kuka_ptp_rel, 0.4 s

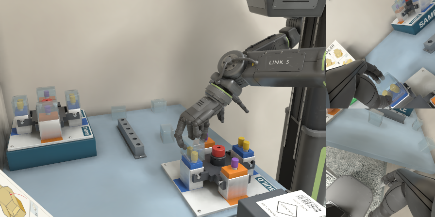R joints -51 12 -14 120 3 -51 22, 118 -128 838, -39 22 -90, 92 1 -39, 81, tips 13 -10 103, 18 89 104, 3 90 105, -11 90 102, -24 88 86. L joints -30 52 -18 130 -7 -65 75, 319 300 945, 2 1 -100, -93 -37 -3, 35, tips 13 -14 104, 20 -62 106, 5 -61 105, -9 -36 47, -18 -35 43. Torso joints 919. Base. Camera 383 956 1287, 1 -93 -36, -100 -1 0

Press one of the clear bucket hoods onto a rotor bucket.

L: PTP_REL {A1 -0.91, A2 -0.39, A3 -0.14, A4 -0.84, A5 -2.17, A6 2.46, A7 0.57}
L: GRIP(19.7)
L: SET_thumb({thumb_x -1.2, thumb_y 0.0, thumb_z -0.8})
